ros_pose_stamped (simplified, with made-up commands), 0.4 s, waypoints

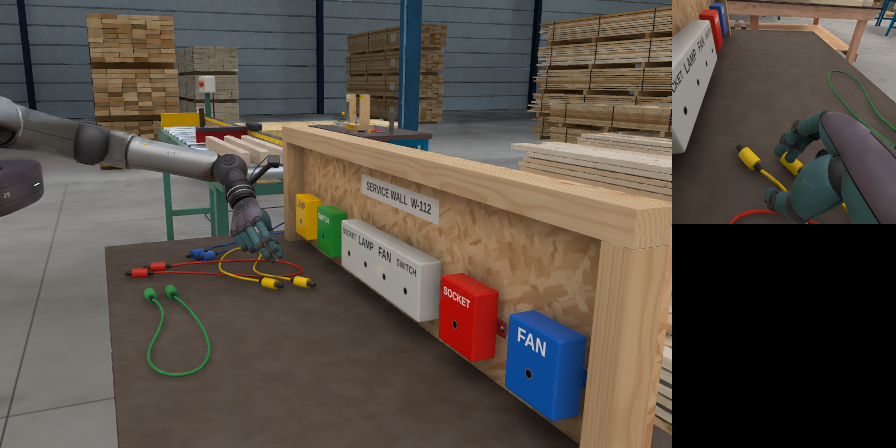R 631 95 63, 53 -16 -83, -14 -99 10, 35, tips 15 21 124, 23 71 125, 6 72 125, -10 40 66, -21 39 59. Base. Camera 701 -1123 412, 4 97 -23, 100 -5 0
pose: {position: {x: 0.6312, y: 0.0948, z: 0.0630}, orientation: {x: 0.956, y: -0.054, z: 0.282, w: 0.067}}
gripper: {position: 0.0352}
thumb: {thumb_x: 0.0146, thumb_y: 0.0214, thumb_z: 0.1241}
index: {index_x: 0.0234, index_y: 0.0714, index_z: 0.1254}
middle: {middle_x: 0.0061, middle_y: 0.0718, middle_z: 0.1251}
ring: {ring_x: -0.0095, ring_y: 0.0401, ring_z: 0.0662}
little: {little_x: -0.0212, little_y: 0.0391, little_z: 0.0595}
base: {forward: 0.0000, left: 0.0000, turn_left: 0.000}

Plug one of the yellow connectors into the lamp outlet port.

pose: {position: {x: 0.6517, y: 0.0702, z: 0.0648}, orientation: {x: 0.946, y: -0.168, z: 0.250, w: 0.119}}
gripper: {position: 0.0351}
index: {index_x: 0.0234, index_y: 0.0715, index_z: 0.1253}
middle: {middle_x: 0.0059, middle_y: 0.0717, middle_z: 0.1251}
ring: {ring_x: -0.0095, ring_y: 0.0401, ring_z: 0.0663}
little: {little_x: -0.0214, little_y: 0.0390, little_z: 0.0590}
base: {forward: -0.0001, left: -0.0004, turn_left: 0.000}
